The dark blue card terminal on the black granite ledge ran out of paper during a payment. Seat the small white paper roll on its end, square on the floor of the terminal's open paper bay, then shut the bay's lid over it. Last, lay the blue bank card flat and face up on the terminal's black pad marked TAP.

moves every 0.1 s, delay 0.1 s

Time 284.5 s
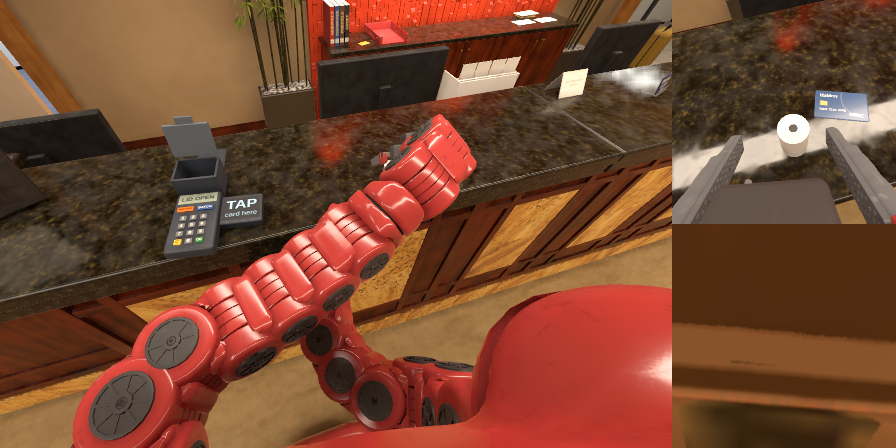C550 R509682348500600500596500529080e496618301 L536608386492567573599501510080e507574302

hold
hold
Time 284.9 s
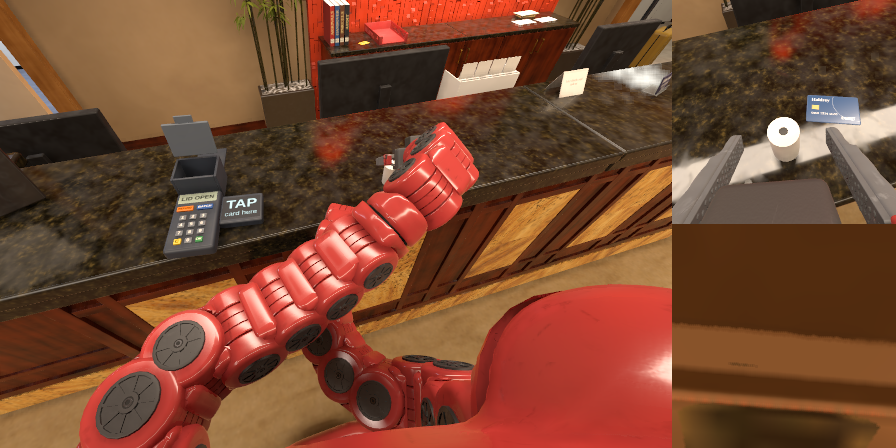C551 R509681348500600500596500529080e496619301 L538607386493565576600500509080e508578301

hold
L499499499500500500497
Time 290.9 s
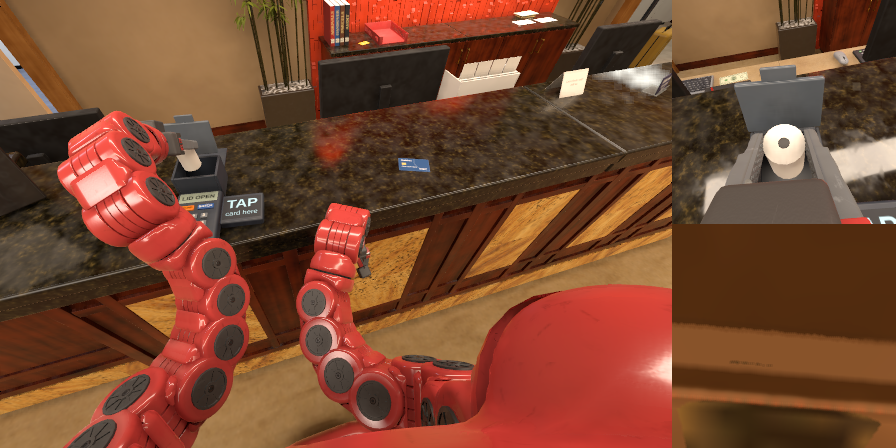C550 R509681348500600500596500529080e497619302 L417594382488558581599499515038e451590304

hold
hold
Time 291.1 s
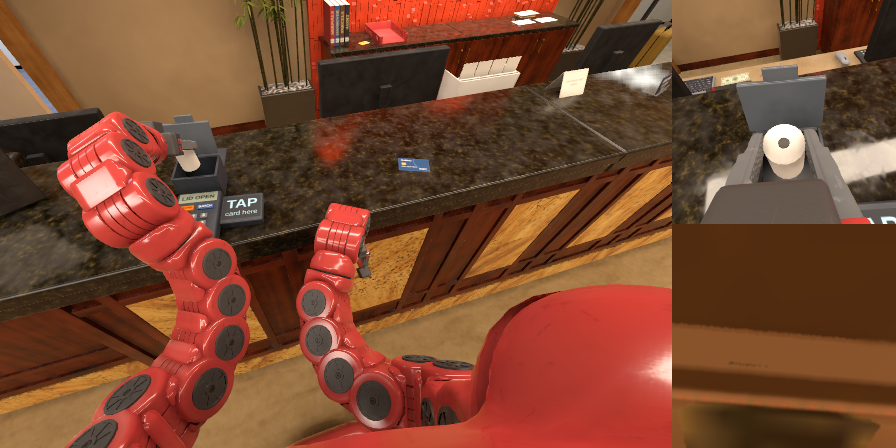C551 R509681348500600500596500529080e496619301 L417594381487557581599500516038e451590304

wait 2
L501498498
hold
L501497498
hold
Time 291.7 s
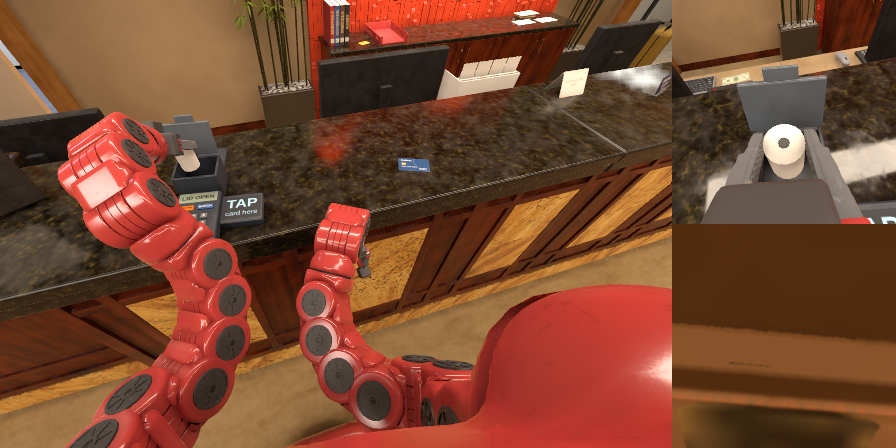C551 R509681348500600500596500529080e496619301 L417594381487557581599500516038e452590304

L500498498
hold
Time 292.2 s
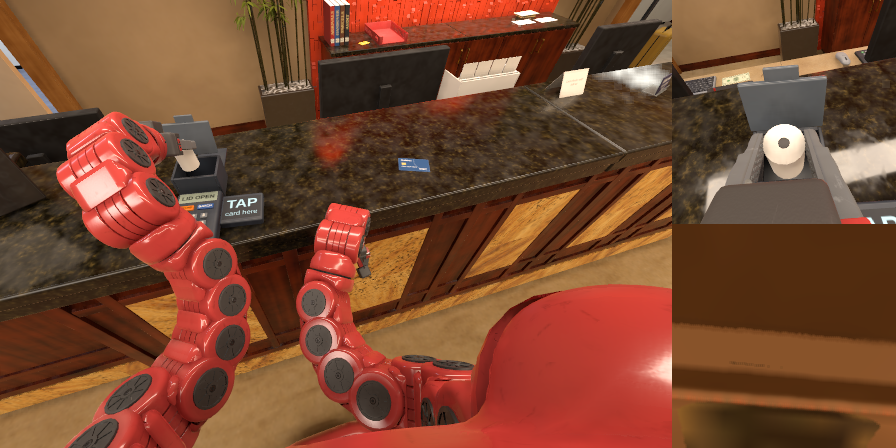C551 R509681348500600500596500529080e496619301 L417593381487557581599500516038e452590304

L498508518
L497520519497500500500
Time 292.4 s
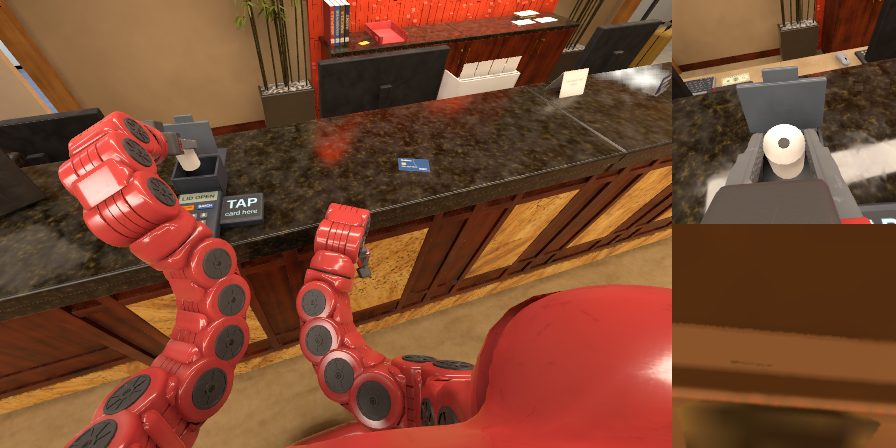C550 R509681348500600500596500529080e496619301 L417594383487557581599500516038e451590304

L498531515495501499500
L499538508493500499500
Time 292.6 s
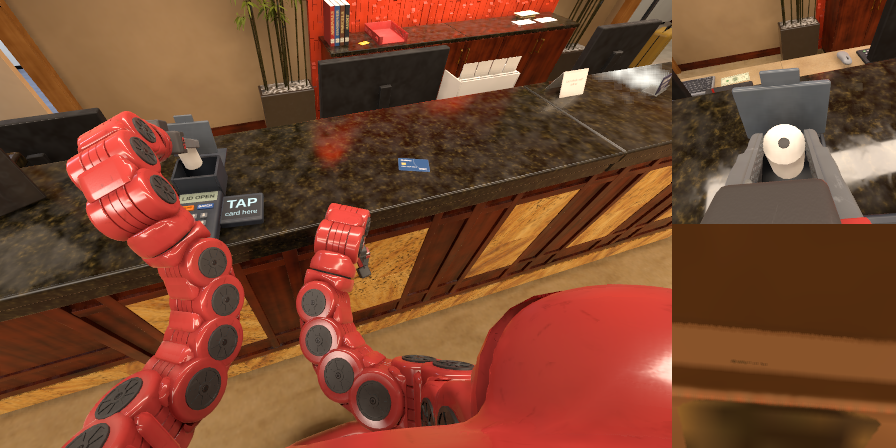C551 R509681348500600500596500529080e496619301 L416598387487559580599500516038e448592305

L500541503493500498500
L502536501495500499500
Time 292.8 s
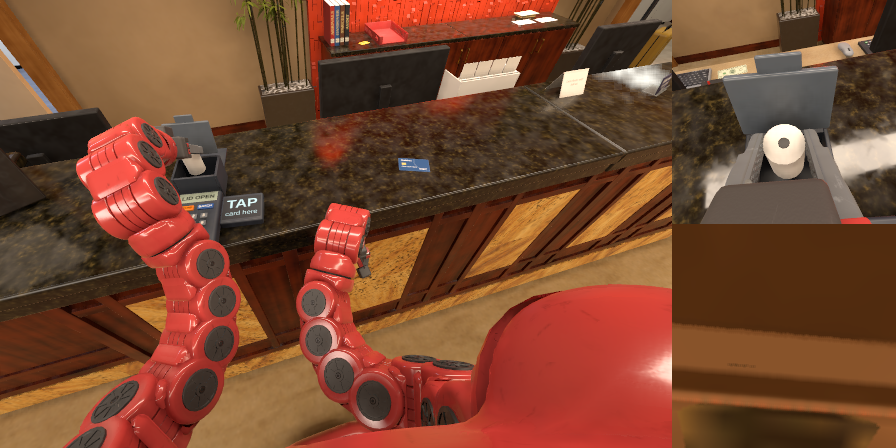C551 R509681348500600500596500529080e496619301 L416605388487562577599500516038e447595305

L501530499
L501523499
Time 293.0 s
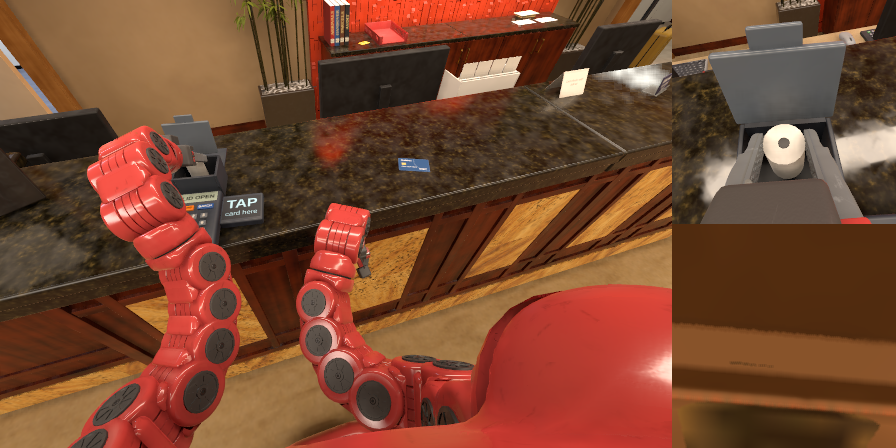C551 R509681348500600500596500529080e496619301 L416609388488564576599500516038e447596305

L501517498
L501510498
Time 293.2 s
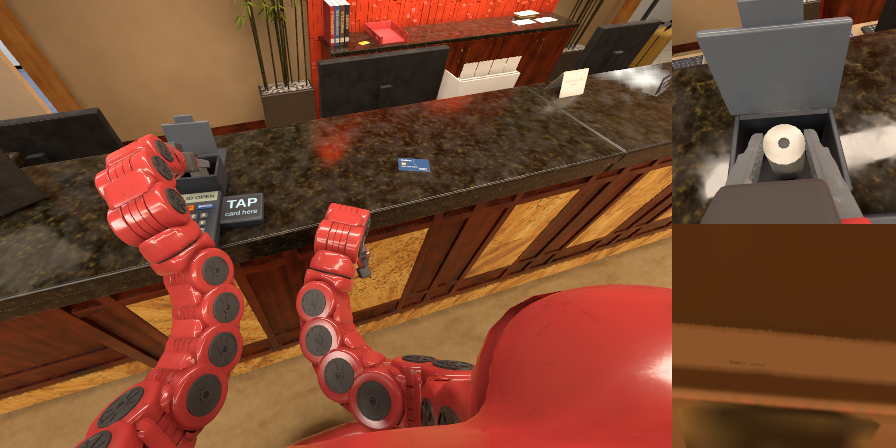C551 R509681348500600500596500529080e496619301 L416614388488564576599500516038e448600305

L501506499500500500508
L501502499
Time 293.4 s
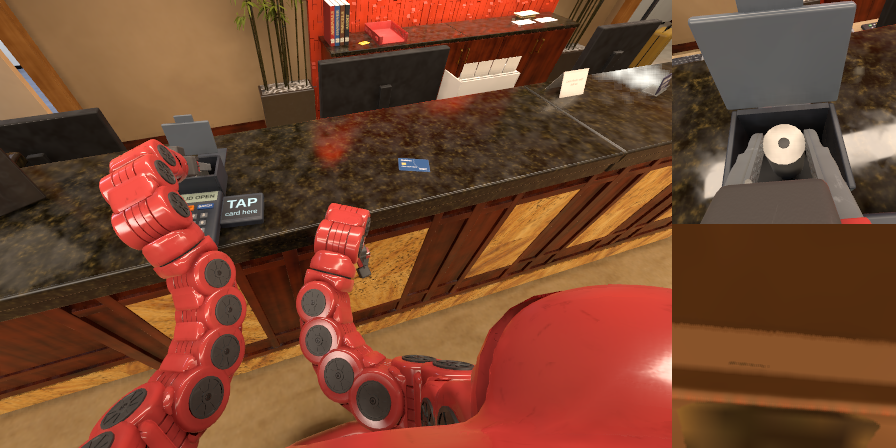C551 R509681348500600500596500529080e496619301 L416615388488564576599500516038e448600304

hold
hold
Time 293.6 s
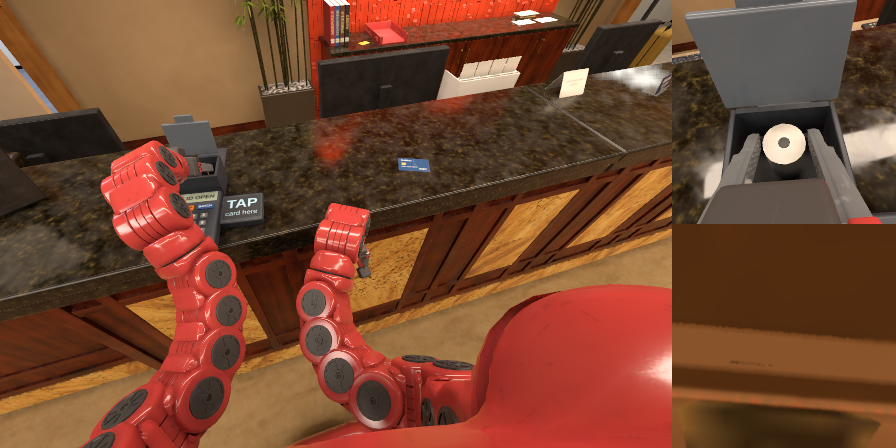C550 R509681348500600500596500529080e496619301 L416615388488564576599500516046e448601304

L500497499
L500488498
L501477498
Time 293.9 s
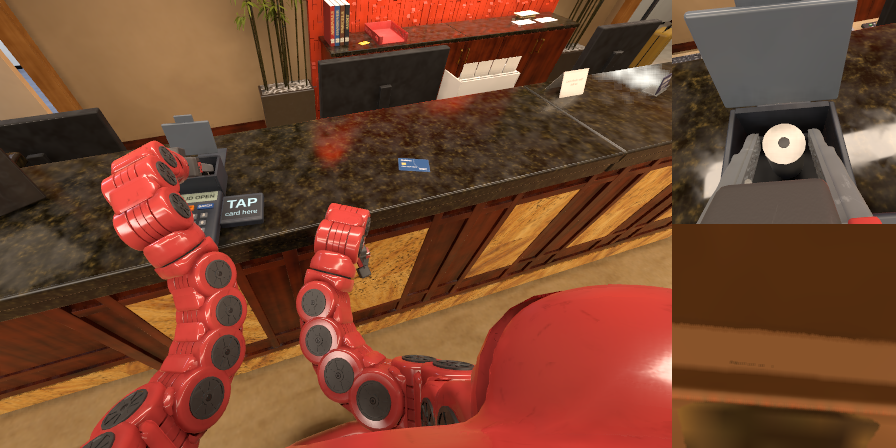C551 R509681348500600500596500529080e496619301 L416615388488564576599500516046e448601304

L501463495503500501500
L502455492506500501497
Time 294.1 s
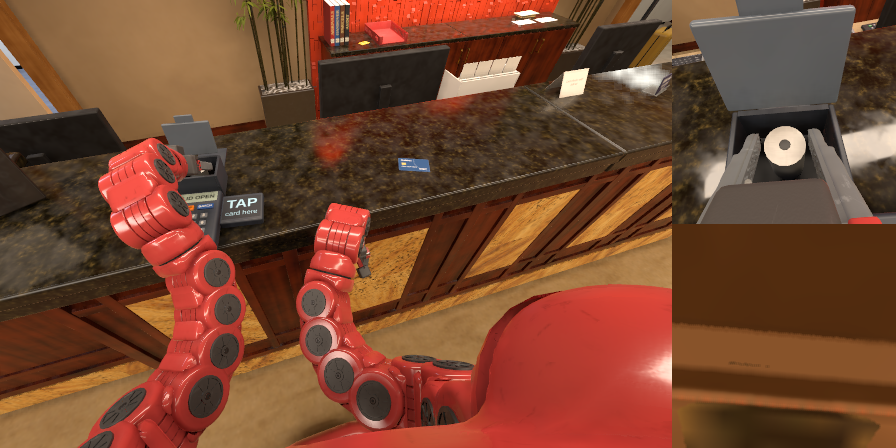C551 R509681348500600500596500529080e496619301 L416613388488564576599500516046e448599305

L502455490507500501500
L502462490507500501497
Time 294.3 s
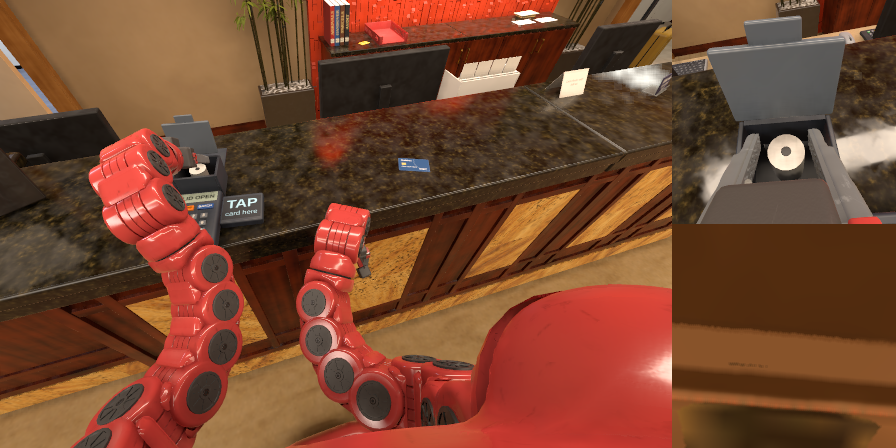C551 R509681348500600500596500529080e496619301 L416605387488561578599500516043e448595305

L502475493
L501486495503500501497
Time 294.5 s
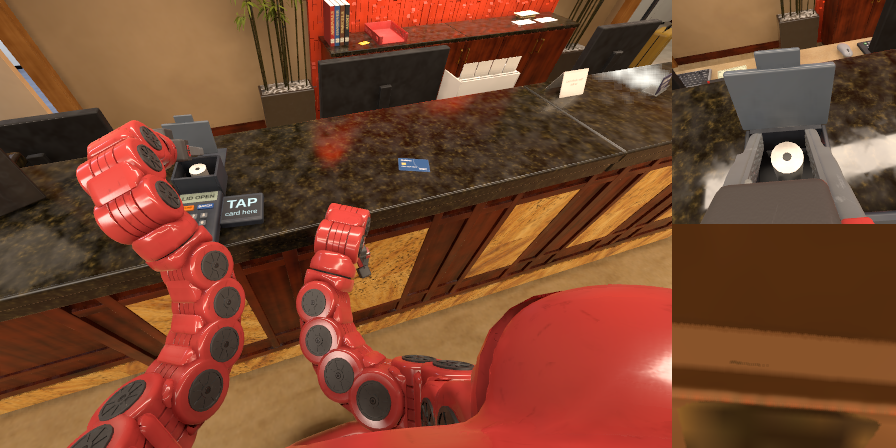C550 R509681348500600500596500529080e496619302 L416600386487559580599500516040e449594305

L501494498501500500500
L501498499500500500497
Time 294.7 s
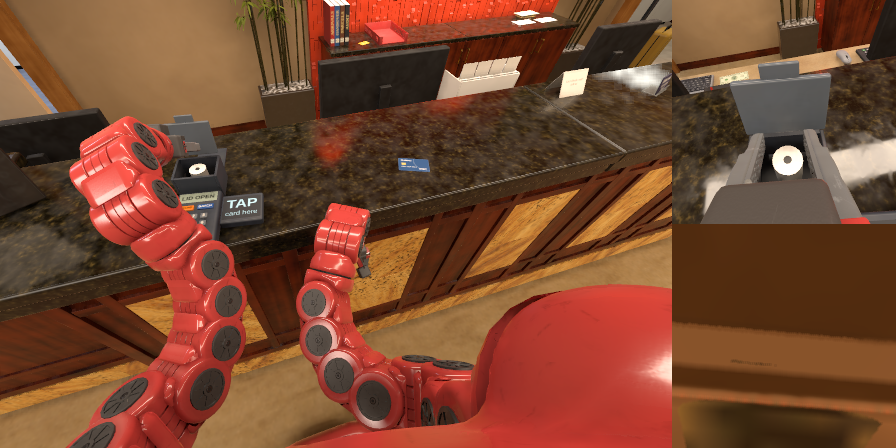C550 R509681348500600500596500529080e496619302 L416597385487557581599500516037e449593305

L501499499
L501499498500500500497
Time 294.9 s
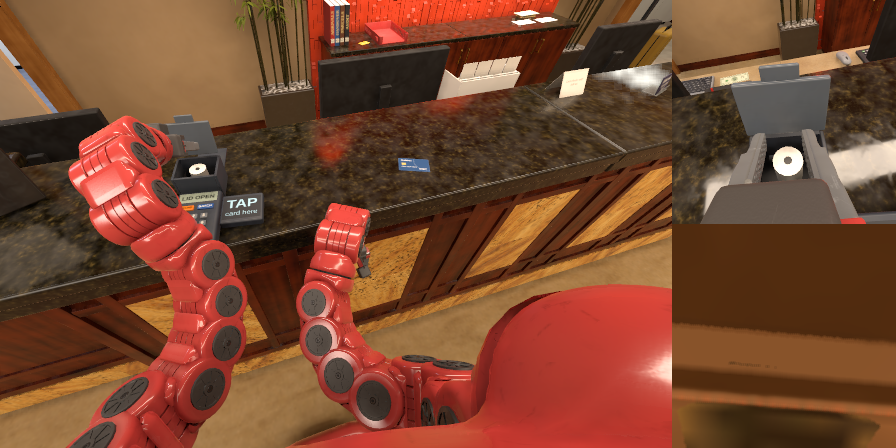C551 R509681348500600500596500529080e496619301 L417597385487557581599500516034e450593305

hold
L501499498500500500497
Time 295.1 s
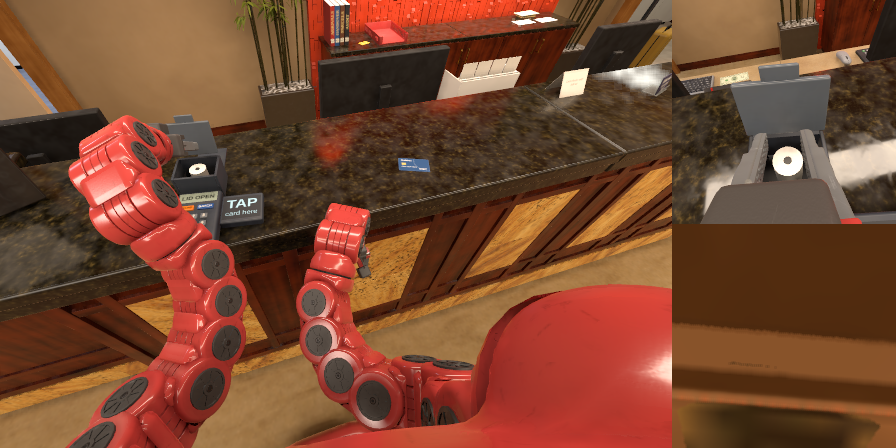C551 R509681348500600500596500529080e496619301 L417597385487557581599500516031e450593305

hold
L500499499500500500497
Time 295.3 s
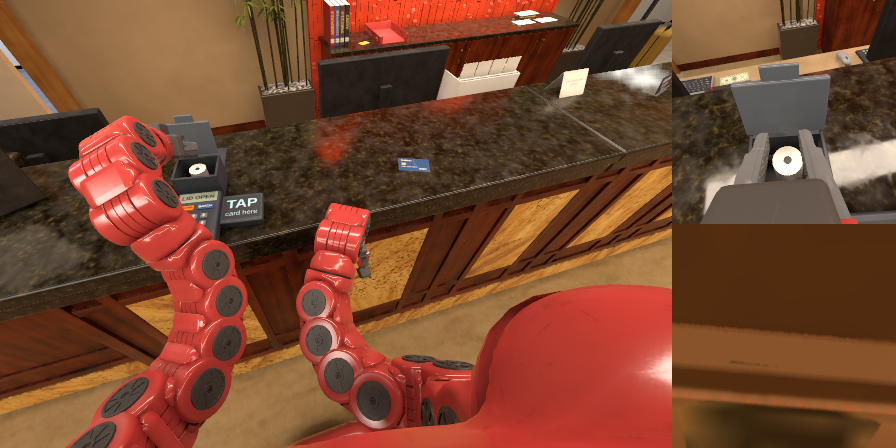C550 R509681348500600500596500529080e496619301 L417597385487557581599500516028e450593305

hold
L500499499500500500497
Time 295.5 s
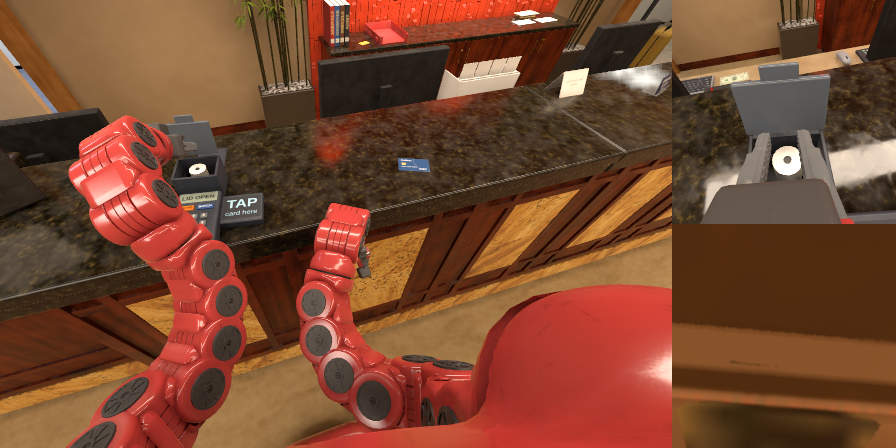C550 R509681348500600500596500529080e496619301 L417597385487557581599500516025e450593305

hold
L501499499500500500497
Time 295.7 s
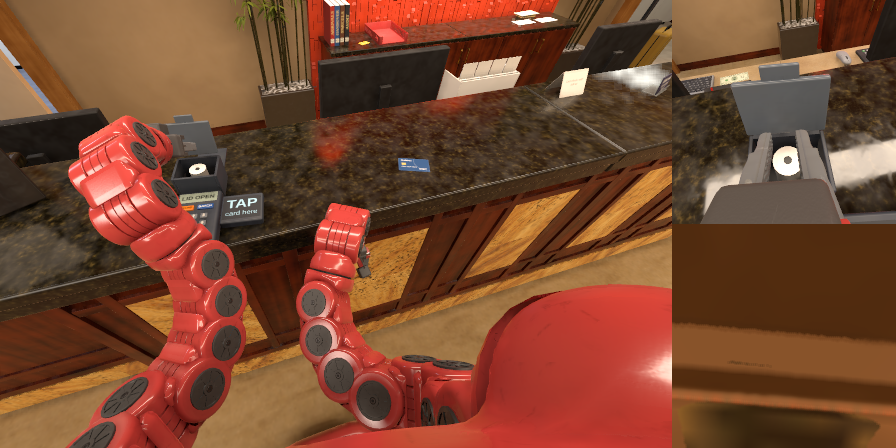C551 R509681348500600500596500529080e496619301 L416597385487557581599500516022e449593305

hold
L501498499500500500497
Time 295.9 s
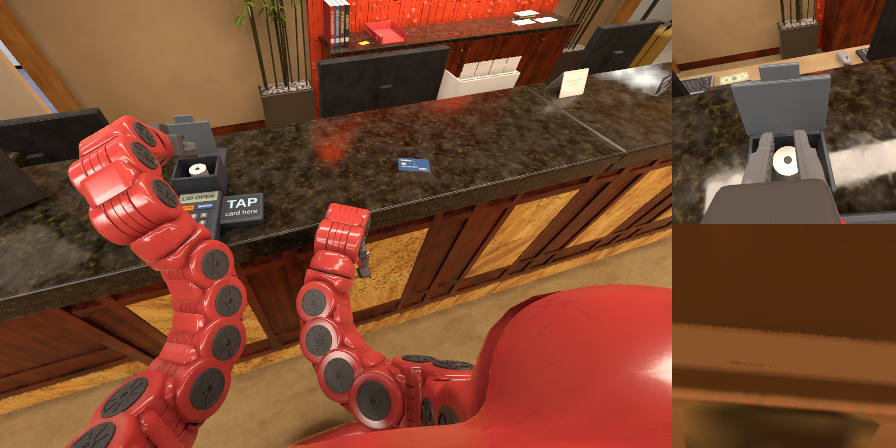C550 R509681348500600500596500529080e496619301 L416597385487557581599500516019e449593305

hold
L500498498500500500497
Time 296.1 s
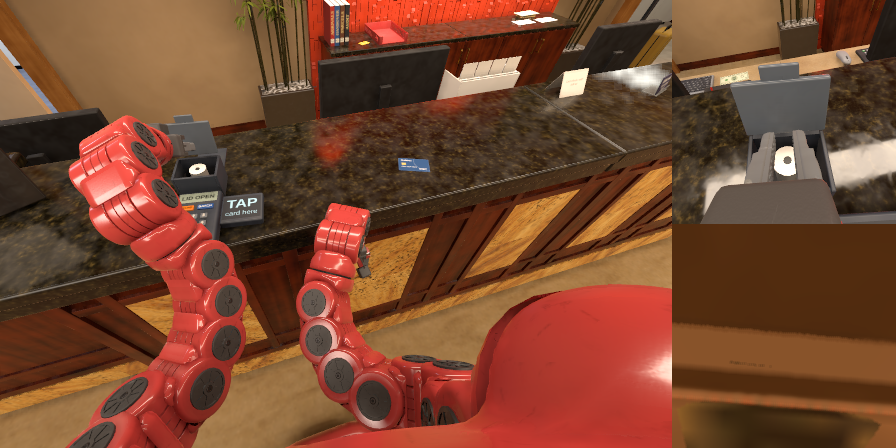C551 R509681348500600500596500529080e496619301 L417597385487558581599500516016e449592305

L500499498
L500499498500500500497
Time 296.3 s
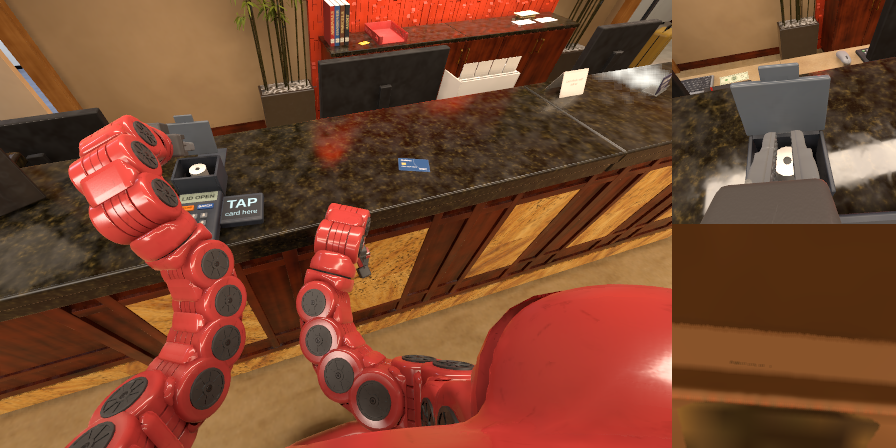C551 R509681348500600500596500529080e496619301 L417597385487558581599500516013e449592305

hold
L501499499500500500497
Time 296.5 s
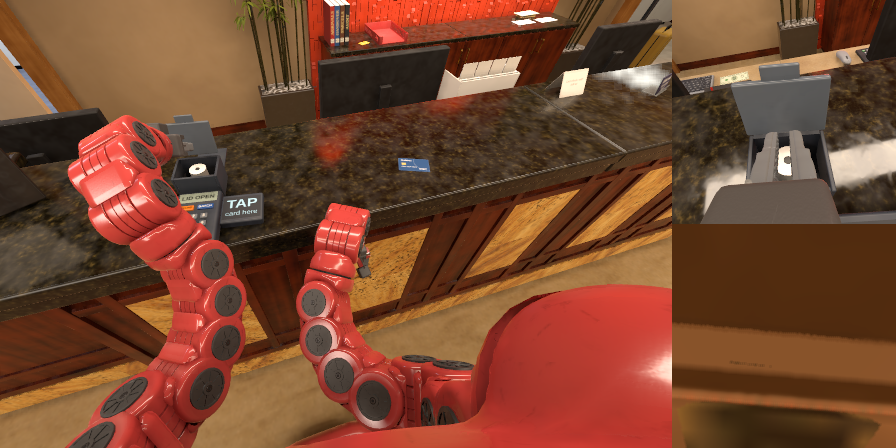C550 R509681348500600500596500529080e496619301 L416597385487558581599500516010e449592305

hold
L500494502500501500495
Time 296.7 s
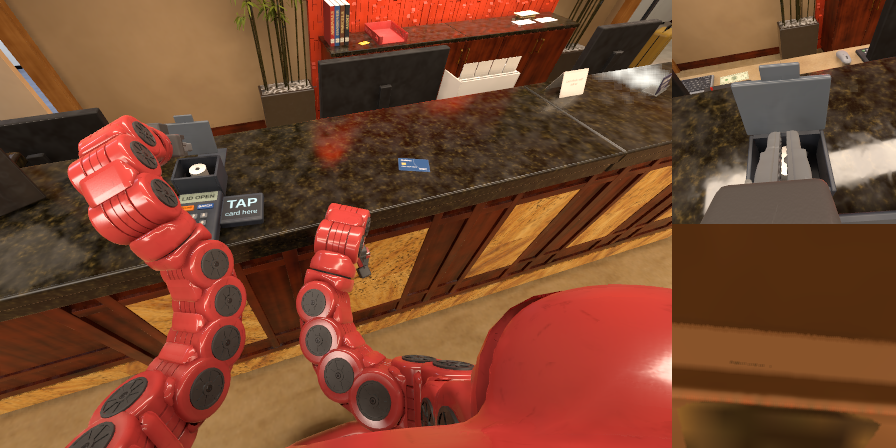C550 R509681348500600500596500529080e496619301 L416597385487558581599500516004e449592305

L499483510499504500500
L498471520498508500500
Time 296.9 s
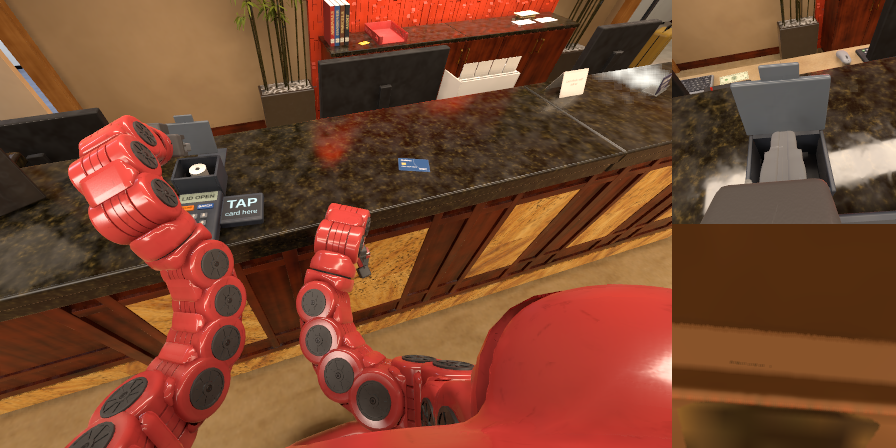C550 R509681348500600500596500529080e496619301 L417597385487558581599500516000e449592305

L497462527496511501500
L496462530494512500500
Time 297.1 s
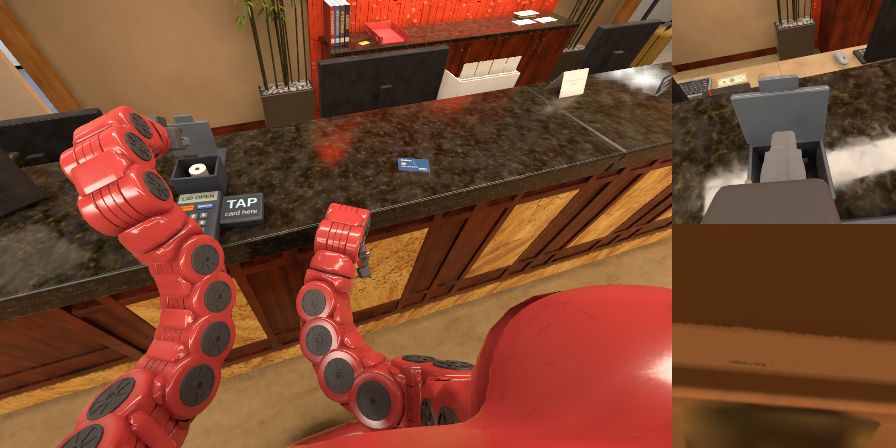C550 R509681348500600500596500529080e496619301 L416593388490558581599500513000e444589306

L494467532494511500500
L492475535495509498500
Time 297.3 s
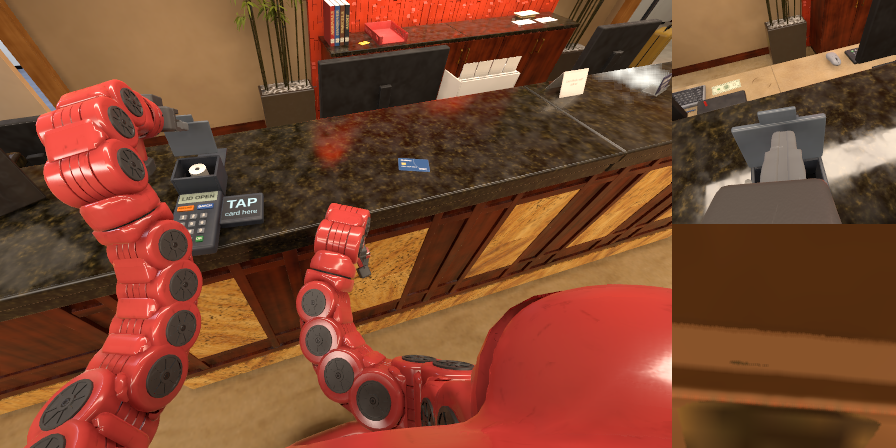C551 R509681348500600500596500529080e497619301 L416586395495561579600502505000e427576308

L491490531
L493504524
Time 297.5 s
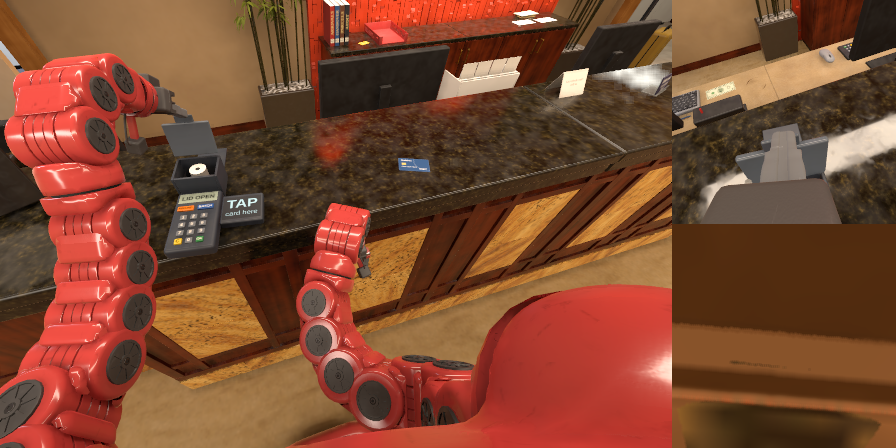C550 R509681348500600500596500529080e497619301 L416583399498564577600503501000e422571309

L497512506501501498500
L502514484500501499500e501521492
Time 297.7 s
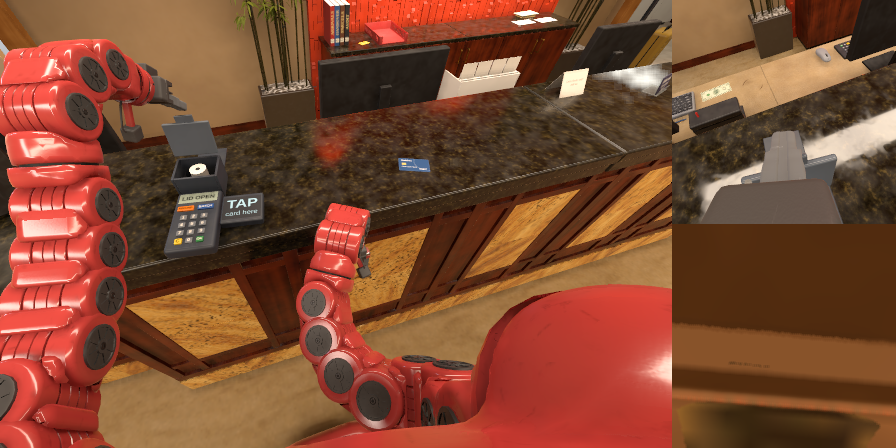C551 R509681348500600500596500529080e497619301 L414583404500565576600501499000e418565310

L506511468e508529486
L507512459499500500500e518532485
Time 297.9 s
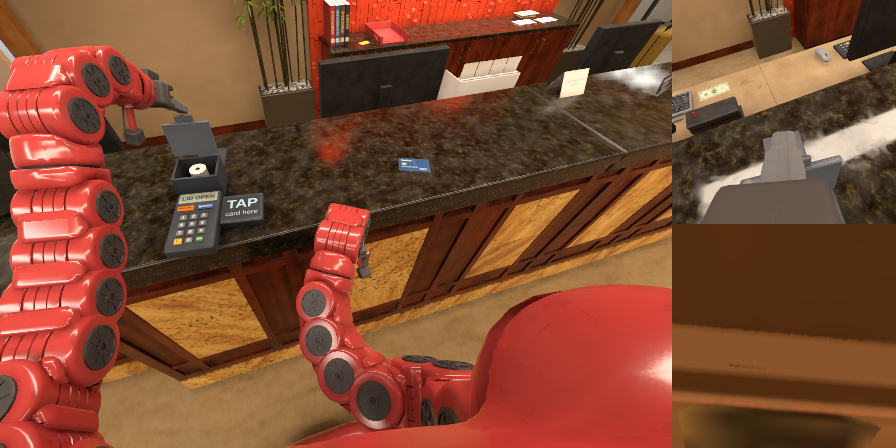C551 R509681348500600500596500529080e496619301 L414585403501565576600500498000e418568309

L508517458498500500500e527534488
L507520459497500500500e534532491
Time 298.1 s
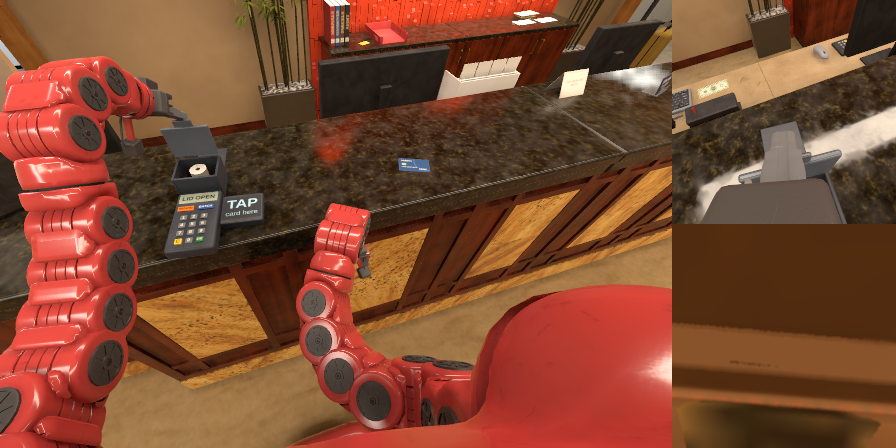C550 R509681348500600500596500529080e496619302 L415587398501565576600500498000e420574307

L507525461e540532496
L507529462496499500500e543531499
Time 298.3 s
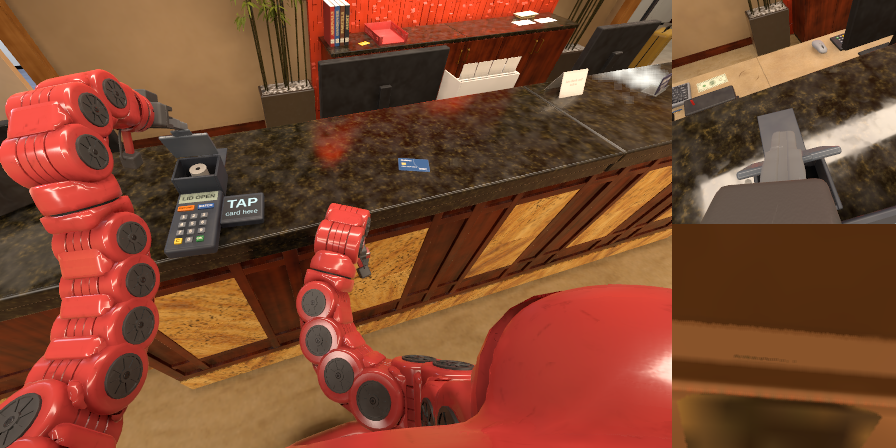C550 R509681348500600500596500529080e497619302 L416590391501565576600500498000e425579305

L507534465e541527499
L507537471495500500500
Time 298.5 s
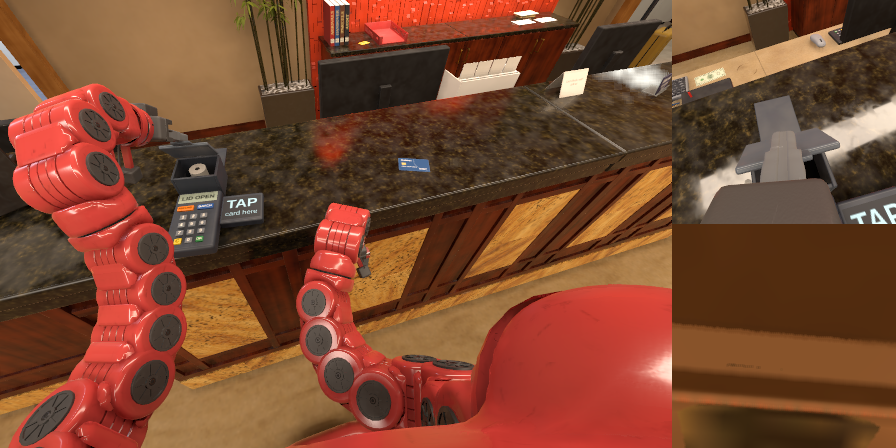C551 R509681348500600500596500529080e496619301 L416593385501566575600500498000e432584304

L505534479496500500500
L503530486
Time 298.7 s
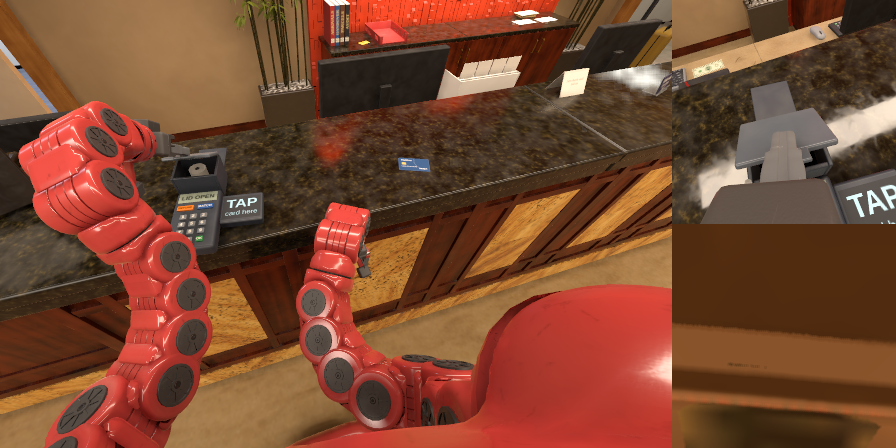C551 R509681348500600500596500529080e496619301 L417600380501567574600500498000e440590303

L502523492
L501518496
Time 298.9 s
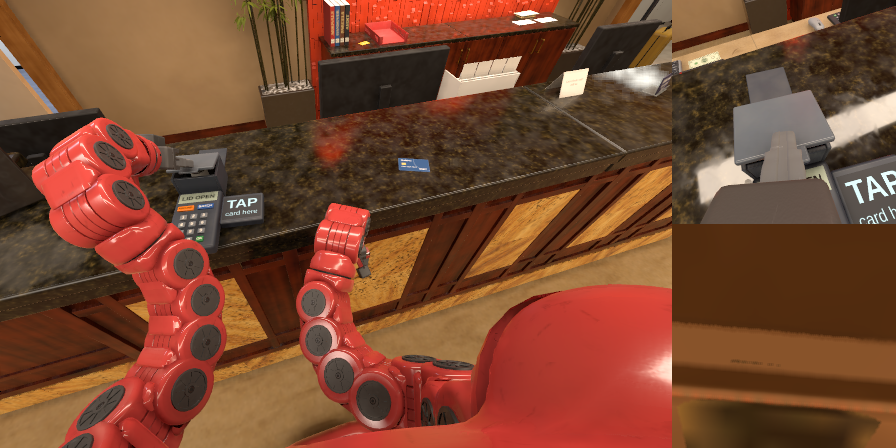C550 R509681348500600500596500529080e496619302 L418604378502568573600499498000e441591303

L501513497
L501511498
